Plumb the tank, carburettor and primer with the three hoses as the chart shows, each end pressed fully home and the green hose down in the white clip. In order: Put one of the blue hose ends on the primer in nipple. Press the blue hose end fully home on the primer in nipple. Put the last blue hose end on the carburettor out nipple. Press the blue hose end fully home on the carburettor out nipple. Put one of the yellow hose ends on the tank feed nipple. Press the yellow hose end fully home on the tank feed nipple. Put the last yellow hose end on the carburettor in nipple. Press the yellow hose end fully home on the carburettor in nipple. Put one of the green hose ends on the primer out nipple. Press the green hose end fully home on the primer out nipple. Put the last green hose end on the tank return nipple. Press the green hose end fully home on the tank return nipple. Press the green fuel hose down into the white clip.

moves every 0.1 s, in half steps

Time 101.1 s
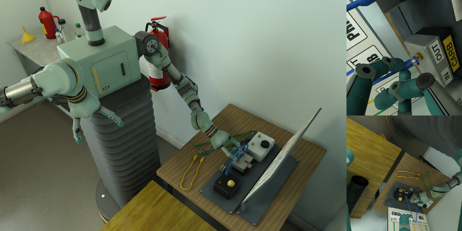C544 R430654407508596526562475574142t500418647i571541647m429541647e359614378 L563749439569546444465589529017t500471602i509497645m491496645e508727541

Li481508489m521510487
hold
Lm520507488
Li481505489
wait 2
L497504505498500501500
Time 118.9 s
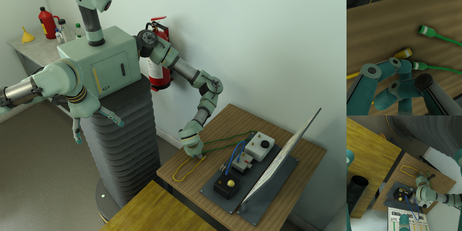C544 R430654407508596526562475574142t500418647i571541647m429541647e359614378 L518768461517593534542462583011t500471602i504505640m495499643e536698504

hold
hold
L499494502
L499492502
L499486504501504498500
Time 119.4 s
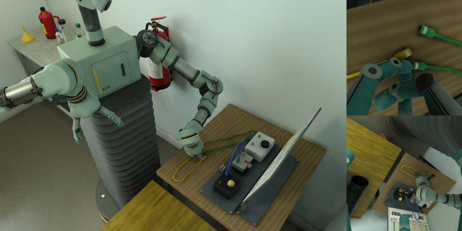C544 R430654407508596526562475574142t500418647i571541647m429541647e359614378 L518767461517593534542462583011t500471602i503506640m495499643e536698504

L496484507501508498500
L492484512503516497500
L491486518503522497500
L490490520505524497500
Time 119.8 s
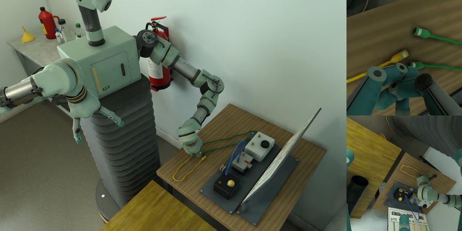C544 R430654407508596526562475574142t500418647i571541647m429541647e359614378 L517765463521592533547461579013t500471602i493509634m501497641e537696504

L492492521505522497500
L494494515503518497500
L495496511502512499500
hold
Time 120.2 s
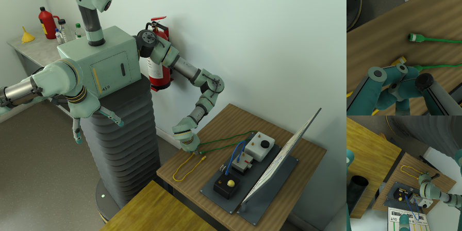C544 R430654407508596526562475574142t500418647i571541647m429541647e359614378 L516765465526591533556458572013t500471602i493509633m501497641e538696504

hold
hold
Li509489510m490497503
Li518484511m482493505
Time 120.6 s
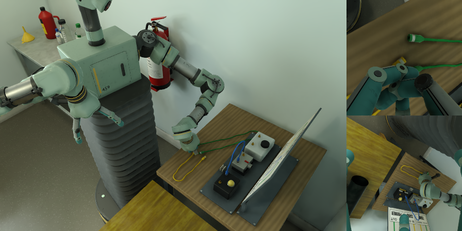C544 R430654407508596526562475574142t500418647i571541647m429541647e359614378 L516765465526591533556458571013t500471602i493508634m500496642e538696504

Lm482494504
Li519486508m489498502
Li513492504
hold
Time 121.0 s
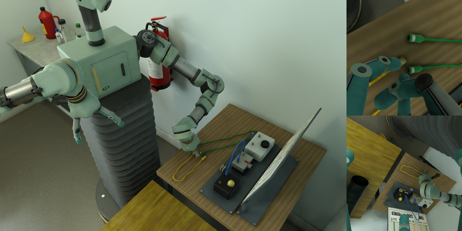C544 R430654407508596526562475574142t500418647i571541647m429541647e359614378 L516765465526591533556458571027t500471602i514492646m483490646e538696504

hold
hold
hold
L499500504
L499504504
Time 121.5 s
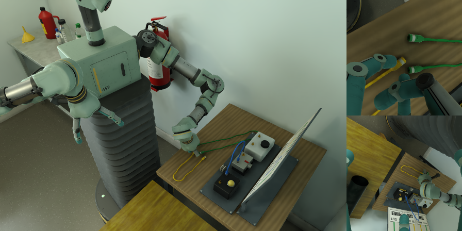C544 R430654407508596526562475574142t500418647i571541647m429541647e359614378 L516765465526591533556458571031t500471602i518489647m483490646e538696504

L501510504500498500500
L501514502501496498500
L499518502
L499518504500496500500
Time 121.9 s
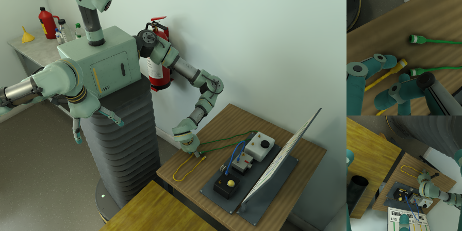C544 R430654407508596526562475574142t500418647i571541647m429541647e359614378 L516767466526590534555457572031t500471602i518489647m483490646e537697504

L499514504
L499508502
Lm499499500
Li500497501m498497501
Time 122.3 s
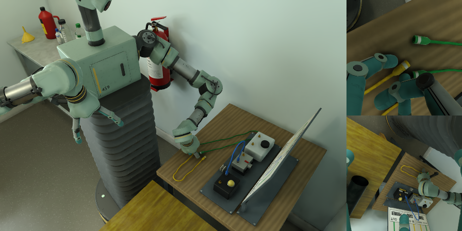C544 R430654407508596526562475574142t500418647i571541647m429541647e359614378 L516769466525591534554458573030t500471602i518491646m483491646e536699505

Li500496502m497495502
Li500494502m496494502
Li501492503m496492503
Li491500502m507500502
Li479508494m520509494
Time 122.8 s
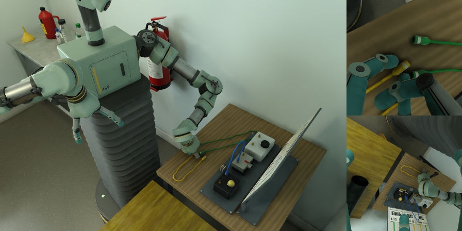C544 R430654407508596526562475574142t500418647i571541647m429541647e359614378 L516768466525591534554458573026t500471602i514492647m485491647e536698505

Li481508493
Li490503496m512504496
Li490499497m511500497
Lm510499497
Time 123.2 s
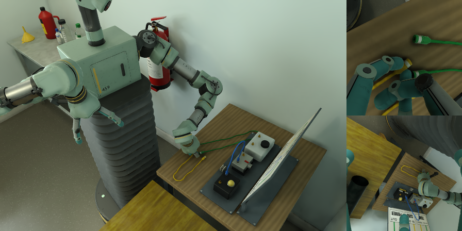C544 R430654407508596526562475574142t500418647i571541647m429541647e359614378 L516769465525591534554458573019t500471602i511496647m489496647e536699505

Lm509499497
hold
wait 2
L499496504
L499488504
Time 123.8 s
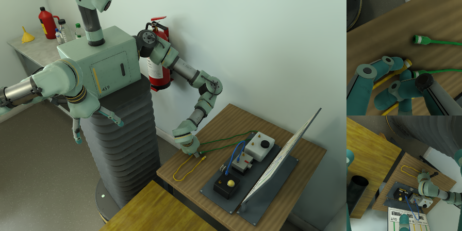C544 R430654407508596526562475574142t500418647i571541647m429541647e359614378 L516769466526591534554458573019t500471602i511496647m489496647e536699505

L501476504
L503462503496498499500e512480501
L510450503488492497500i487503495e519474513
L514444502478484496500i485504494
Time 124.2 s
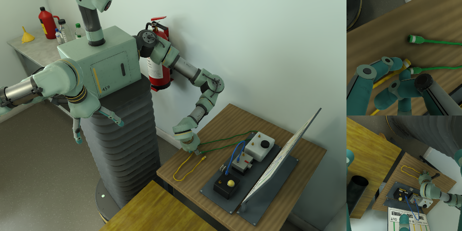C544 R430654407508596526562475574142t500418647i571541647m429541647e359614378 L517764466525591532553459574019t500471602i510494648m489494647e538695505

L526444503467476493500i484505494
L535450501457468490500
L543456503447460490500i488502495
L545460504441456488500i492501496
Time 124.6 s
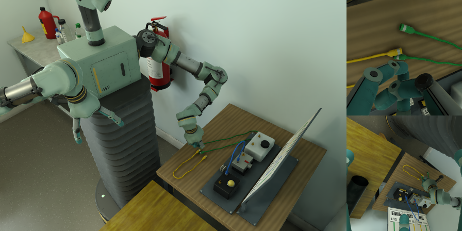C544 R430654407508596526562475574142t500418647i571541647m429541647e359614378 L522756465526595515537476590012t500471602i501499645m491493647e543691516

L546462504437454487500
L541468503447460490500
L524480502467476493500
L510490501
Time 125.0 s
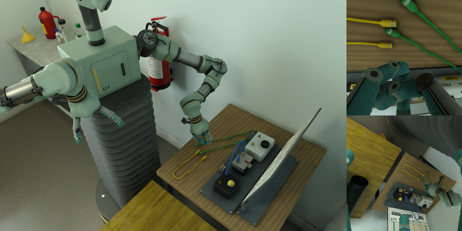C544 R430654407508596526562475574142t500418647i571541647m429541647e359614378 L529750465531595491514505599011t500471602i501500644m491493647e544690532

hold
hold
hold
Li502497501m499502499
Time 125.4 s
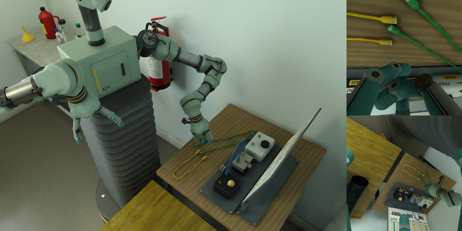C544 R430654407508596526562475574142t500418647i571541647m429541647e359614378 L530750465532594490513506599013t500471602i498502643m492491647e544690532

Li515491503m489498500
hold
Li516490503
Li510494502m497499500
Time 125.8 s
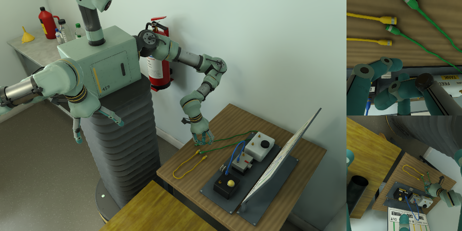C544 R430654407508596526562475574142t500418647i571541647m429541647e359614378 L530750465532594490513506599026t500471602i512493646m483490647e544690532

hold
hold
hold
hold
L496496499502502501500
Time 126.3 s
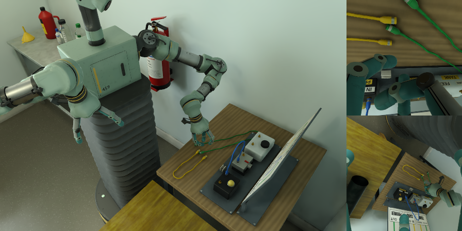C544 R430654407508596526562475574142t500418647i571541647m429541647e359614378 L530750465532594490513506599031t500471602i518490647m482489647e544690532

L495496497506506500500
L492496490515514500500
L490498485522520502500
L486498475532530503500
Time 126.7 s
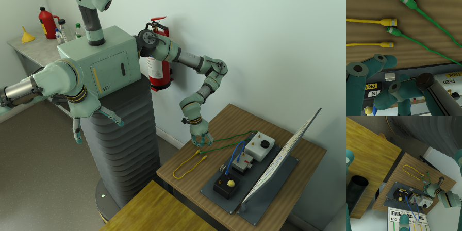C544 R430654407508596526562475574142t500418647i571541647m429541647e359614378 L529750463531595496521497598031t500471602i518490647m482490647e545690528

L485502473541536503500
L482506468547540502500
L480512468549542503500
L480518468549542503500
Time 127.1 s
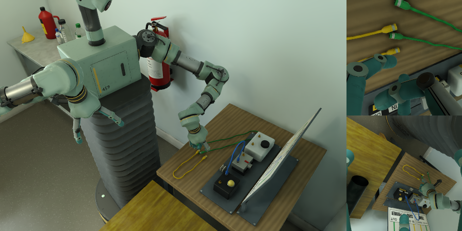C544 R430654407508596526562475574142t500418647i571541647m429541647e359614378 L526752458530594515544472585031t500471602i518490647m482490647e544688512

L479524470547542502500
L482526474541536501500
L485524479533530501500
L490518485523522500500
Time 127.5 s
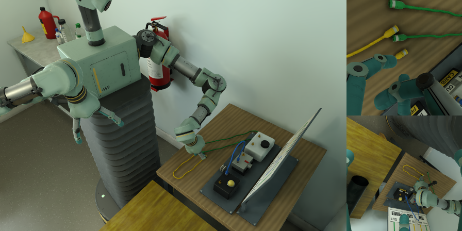C544 R430654407508596526562475574142t500418647i571541647m429541647e359614378 L523756454534589530560454566031t500471602i518490647m482490647e538689496

L492512492516516502500
hold
hold
L499498502
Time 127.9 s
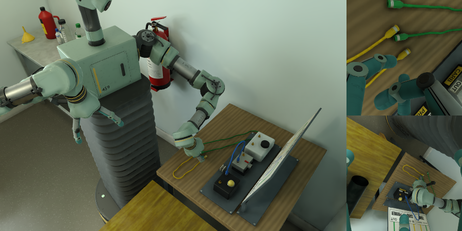C544 R430654407508596526562475574142t500418647i571541647m429541647e359614378 L522758453535587533564452560031t500471602i518490647m482490647e536690492

hold
hold
L501502502
L505508505
L509518511501502498500
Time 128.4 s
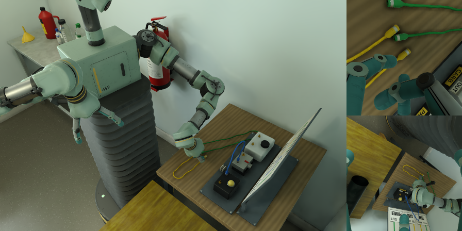C544 R430654407508596526562475574142t500418647i571541647m429541647e359614378 L523759453535588533564452560031t500471602i518490647m482490647e536691493

L515524514501504498500e490532520
L517530515
L519532515500504500500
L515530512
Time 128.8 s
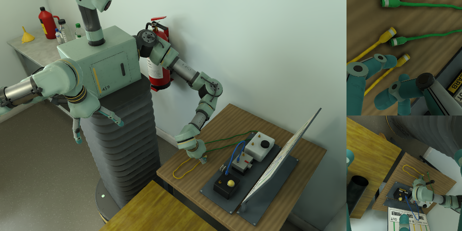C544 R430654407508596526562475574142t500418647i571541647m429541647e359614378 L526764455536587533565451558031t500471602i518490647m482490647e535696497

L511528511498504499500
L506522508
L503518505
L501512502
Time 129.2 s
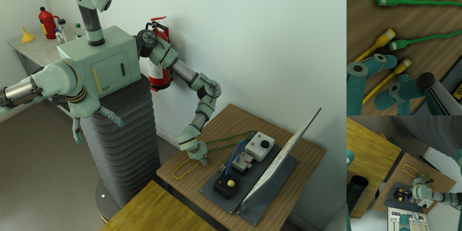C544 R430654407508596526562475574142t500418647i571541647m429541647e359614378 L527768456537587532566451558030t500471602i518490647m482490646e534699499

L499508502
Li500498500
Li501496501m498497501
Li501493501m497495502
Li501491502m497494503
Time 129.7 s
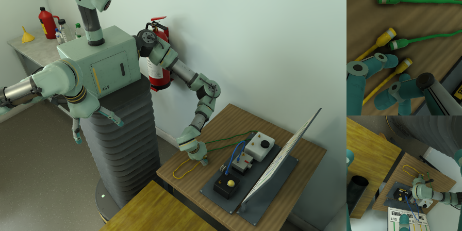C544 R430654407508596526562475574142t500418647i571541647m429541647e359614378 L527769456537587531566451558030t500471602i518491646m483491646e533700500

Li501489503m496492504
Li491498503m507500503
Li479507495m520510494
Li477507492m521510492
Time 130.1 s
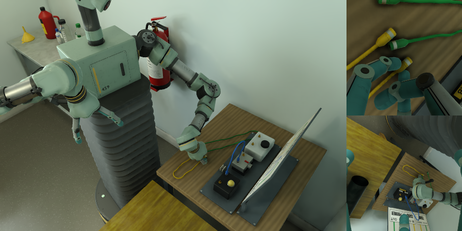C544 R430654407508596526562475574142t500418647i571541647m429541647e359614378 L527769456537587531566451558019t500471602i511494647m489495647e533700499

Li484504494m514506494
Li486500495m514501495
Li487499495
Li487499495
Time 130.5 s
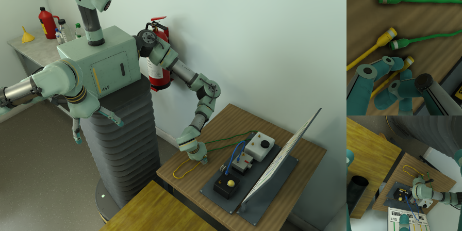C544 R430654407508596526562475574142t500418647i571541647m429541647e359614378 L527769456537587531566451558018t500471602i510496647m489497647e533700499

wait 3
L501504504
L501506504
L501502504
L501494504
L501486504
